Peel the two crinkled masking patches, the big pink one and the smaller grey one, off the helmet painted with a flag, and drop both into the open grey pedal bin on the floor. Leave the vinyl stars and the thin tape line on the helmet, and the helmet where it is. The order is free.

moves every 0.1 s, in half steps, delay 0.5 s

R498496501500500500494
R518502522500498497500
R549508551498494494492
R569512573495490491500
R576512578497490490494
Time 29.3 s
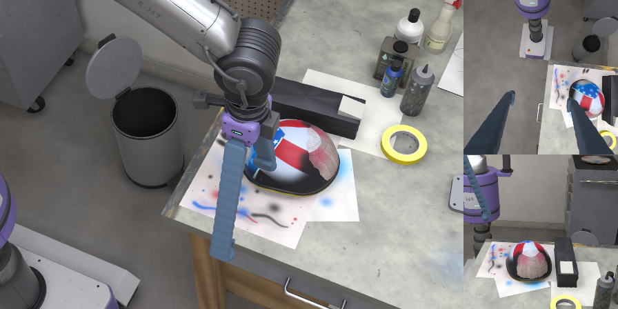C556 R506764395501600500539500592190e415600413

R573512575498490488500
R574512576500490487494
R573514577500490487500
R574512576499490486494
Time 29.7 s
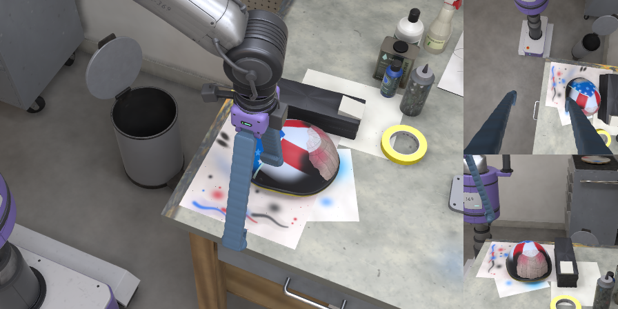C556 R513766403503600499536500593178e418602415

R573514575499490486500
R573516575500490487494
R571518572500490487500
R571522572499490486497
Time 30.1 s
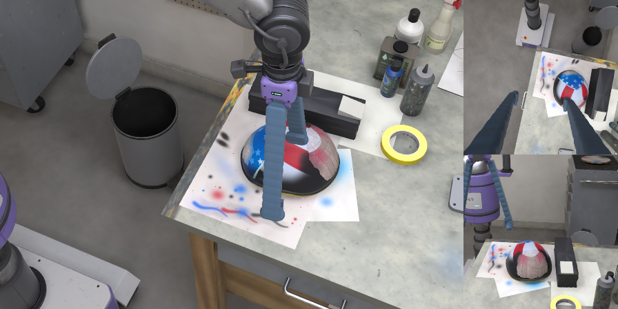C556 R530769419510599497529500596166e425607425

R567526570499490486500
R561534563500490487500
R557552554500490487500
R545572543499490486500
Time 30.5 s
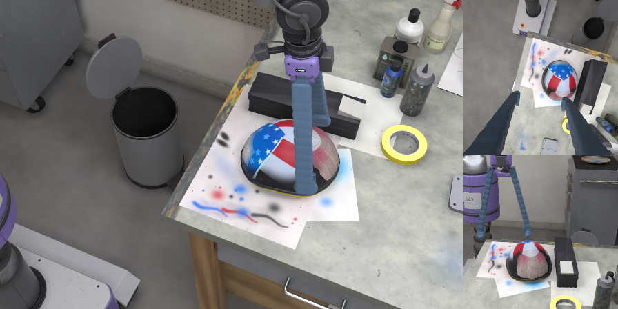C556 R546773436517598496522500598154e432614434

R525560528500492487500
R509526511
hold
hold
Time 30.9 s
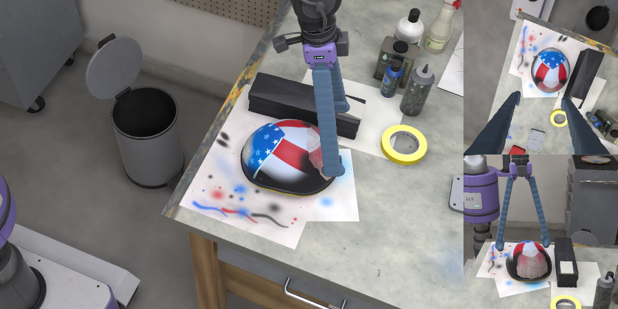C556 R560781450524597496515500599151e440623442

hold
hold
hold
hold
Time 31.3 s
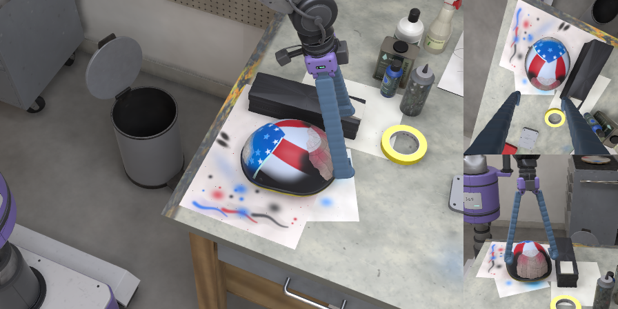C556 R565791455530595497511500599151e444629446

hold
hold
R497494500
hold
R498494501
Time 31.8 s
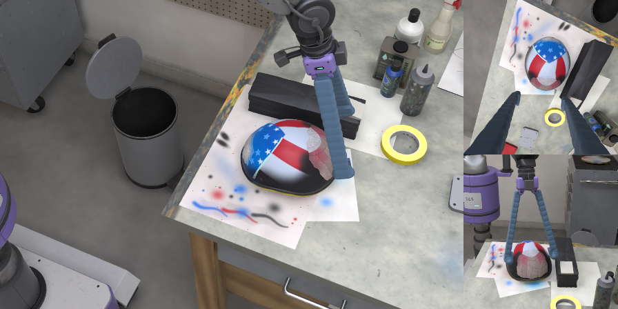C556 R565791455531595497511500599151e444629446

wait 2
R491524502
R485552504498500501500
R485564504
R485558504500500500497
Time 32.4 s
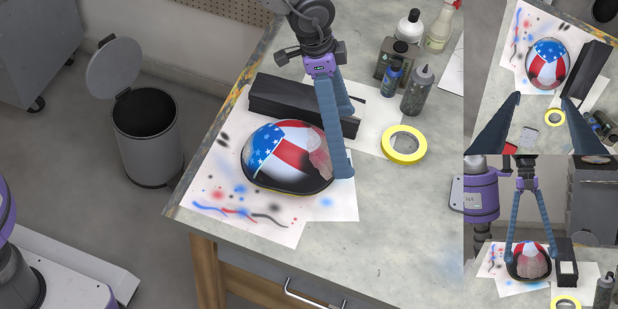C556 R565790455531595497511499599151e444628445

R485550507
R490540510
R493534511
R496528511
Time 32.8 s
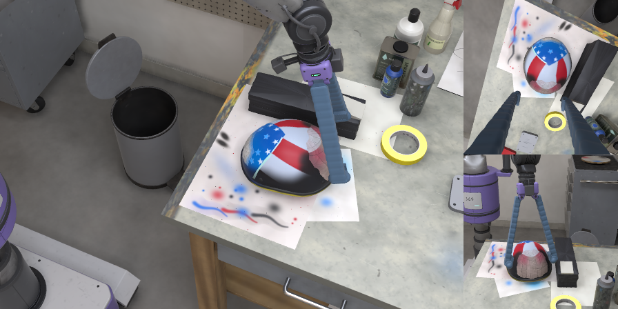C556 R564798456530595497511500599151e446631446

R496522508
R497514505
R497506503
hold
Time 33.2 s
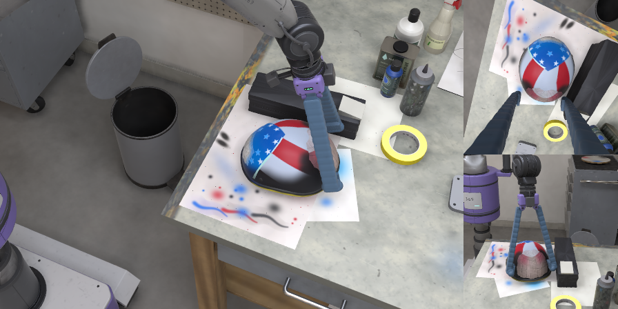C556 R561809457530595497511500599148e449636448

hold
R498498501
hold
R498498501497500500488
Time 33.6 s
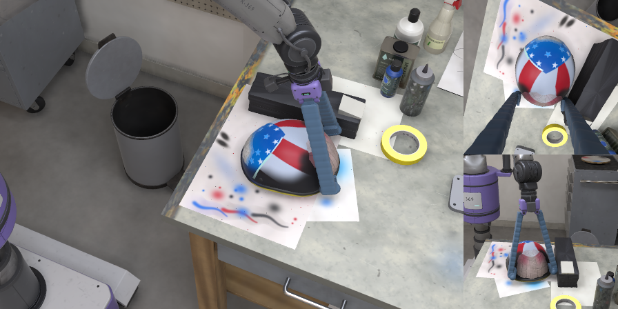C556 R561814459530595497511500599148e451639449

hold
hold
hold
R497500500500500500500
hold
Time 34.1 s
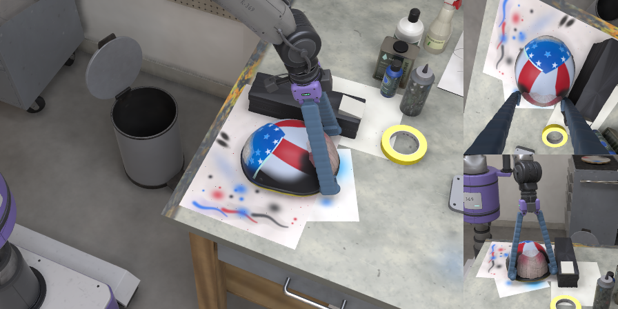C556 R561814459530595497511500599148e451639449

hold
hold
R503494497
R509488498
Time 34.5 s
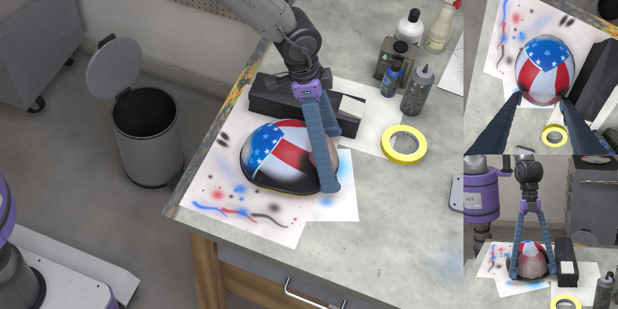C556 R561814459530595496511500599141e451639450

R514482499
R514474499
R519454498
R522434498
R523426500
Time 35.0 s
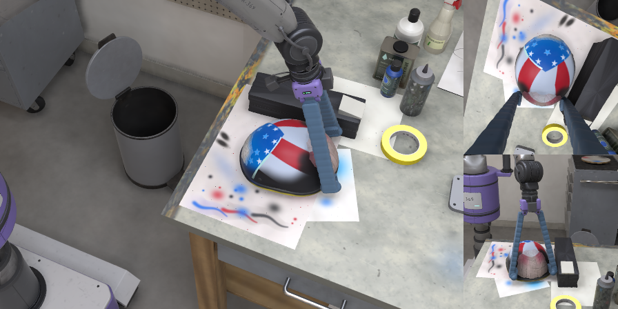C556 R562814459530595496511500599140e451639449

R520432499
R513458500
R503484500
hold
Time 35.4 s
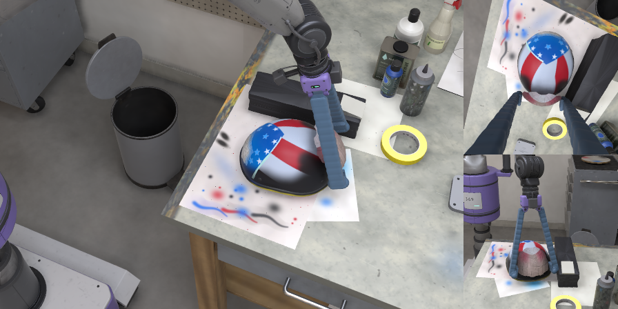C556 R565807458530595496511500599140e450638449

hold
R486452511501500502500
R475416523
R456416538499500506500
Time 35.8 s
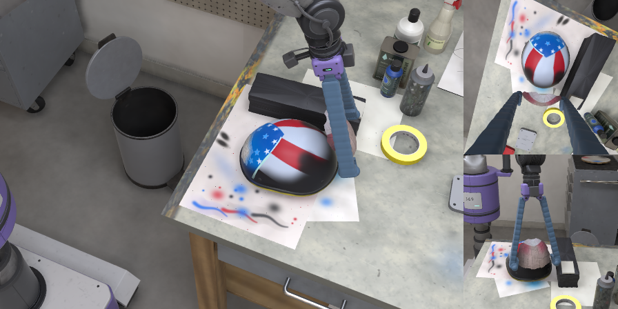C556 R569795458530595496511500599140e448635448

R445452552
R437478561499500508500
R428480566
R423484570502500506500
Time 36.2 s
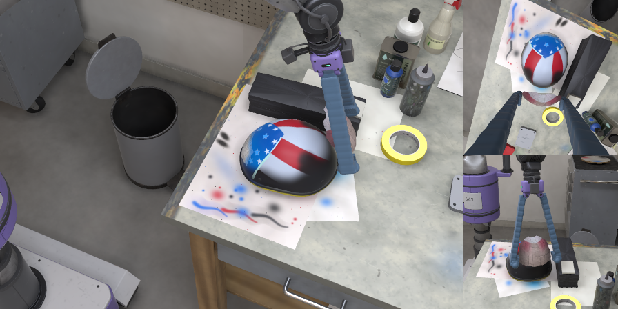C556 R568790460530595497511500599140e446632448

R423492570501500507500
R423496570501500507500
R421498574501500507500
R419498575502500506500
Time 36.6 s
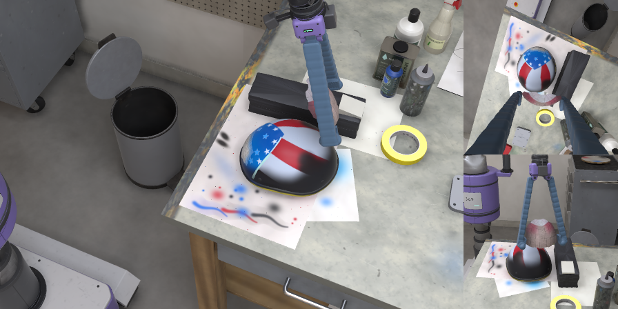C556 R556780471527596496511501599140e438623453

R418500574502500509500
R418502574
R419502575501500507500
R419502575502500506500
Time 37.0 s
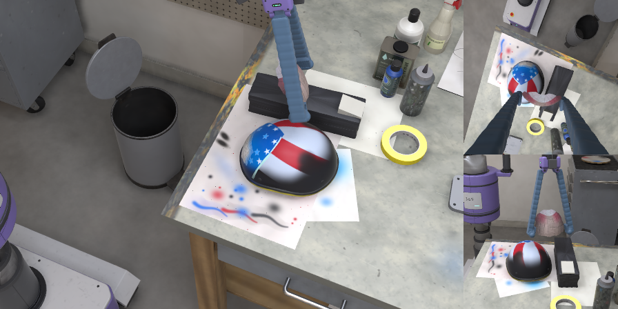C556 R539779487525597496511501599140e429616461

R421504574503498507500
R420508573503498507500
R421512571502500506500
R423518570501500507500
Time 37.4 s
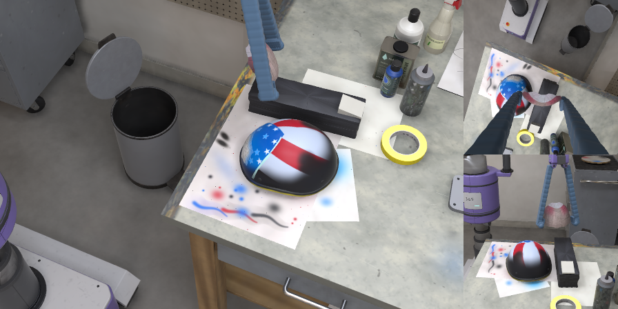C556 R521780503522598496511501599140e421611469

R426522570
R427528569503500507500
R428530566503500507500
R431534564
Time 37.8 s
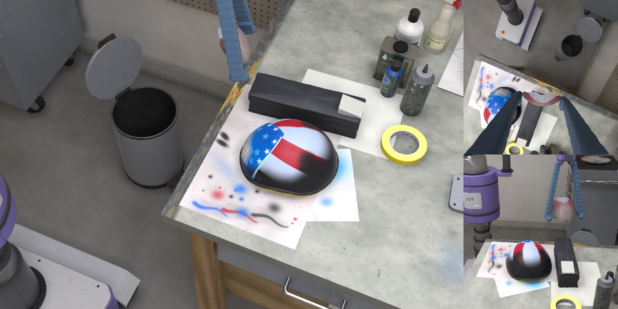C556 R504782519519598497511501599140e413609477

R431538564502500506500
R431544564502500506500
R435548563502500506500
R438554560504498505500
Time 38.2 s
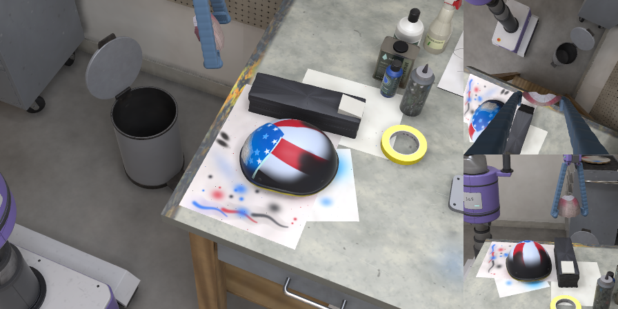C556 R488787534515599497511501599140e408610487

R437558559504500505500
R437562556504500505500
R437566556502500506500
R442570555502500506500
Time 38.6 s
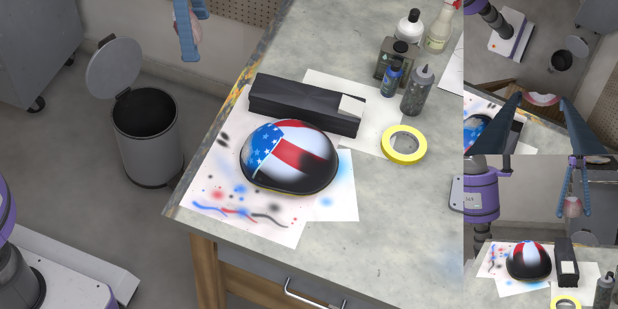C556 R473797548512599497511502599140e405614497

R443572554504500505500
R442576552504498505500
R443576551504498505500
R448578550504500505500
